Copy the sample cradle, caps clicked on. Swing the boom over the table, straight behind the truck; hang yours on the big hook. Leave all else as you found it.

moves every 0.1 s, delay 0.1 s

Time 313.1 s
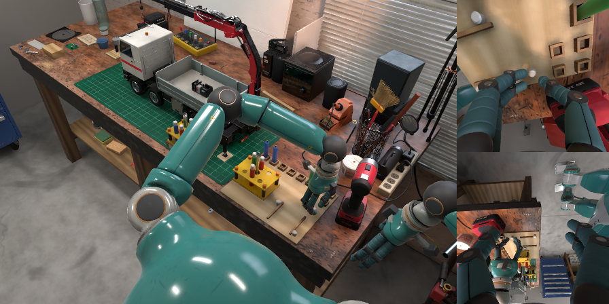C543 R584684370475594523434500425110t500436646i512563647m488563647e630641289 L566718422500600500587500550018t500518646i512483647m488483647e497637439

L500505501
L500505500
L500505500
L500505500
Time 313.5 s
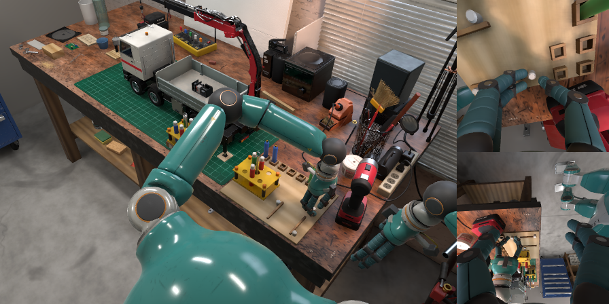C543 R584684370475594523434500425110t500436646i512563647m488563647e630641289 L566720422500600500587500550018t500518646i512483647m488483647e497638439

L500505500
L500505500
L500504500
L500500500
Lt500501500
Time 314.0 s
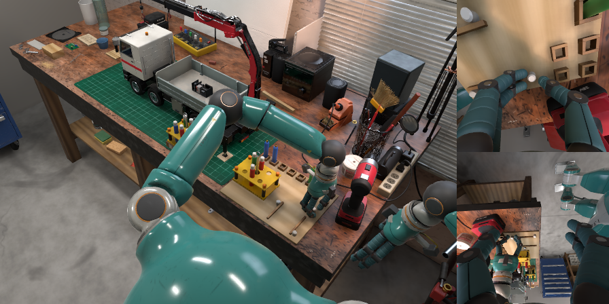C543 R584684370475594523434501425110t500436646i512563647m488563647e630641289 L566721422500600500587500550018t500518645i512483647m488483647e497639440

L500500500
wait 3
Lt500495500i500505500m500505500
hold
Lt500495500i500506500m500505500
